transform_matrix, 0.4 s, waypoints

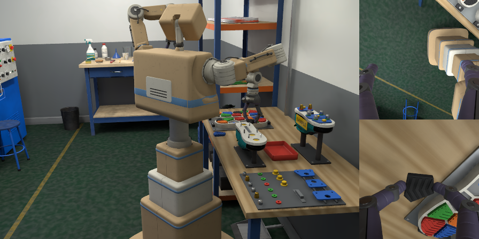R 393 -155 82, 0 0 -100, 1 100 0, 40, tips 0 -28 146, 0 29 146. L 287 375 384, 0 0 -100, 0 -100 0, 126, tips 0 75 146, 0 -74 147. Base. Camera -1073 -1238 649, 63 72 -30, 75 -66 -2
right matrix: -1.000 0.008 0.000 0.393 0.008 1.000 0.000 -0.155 0.000 0.000 -1.000 0.082; gripper: 0.040; thumb: 0.000 -0.028 0.146; index: 0.000 0.029 0.146
left matrix: 1.000 0.001 -0.002 0.287 0.001 -1.000 -0.005 0.375 -0.002 0.005 -1.000 0.384; gripper: 0.126; thumb: 0.000 0.075 0.146; index: 0.000 -0.074 0.147
base: 0.000 0.000 0.000

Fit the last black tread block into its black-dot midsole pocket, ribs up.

right matrix: -1.000 0.000 0.003 0.393 0.000 1.000 -0.001 -0.156 -0.003 -0.001 -1.000 0.082; gripper: 0.025; thumb: 0.000 -0.019 0.144; index: 0.000 0.016 0.143
left matrix: 1.000 0.001 -0.001 0.286 0.001 -1.000 -0.001 0.373 -0.001 0.001 -1.000 0.385
base: 0.013 0.029 0.026
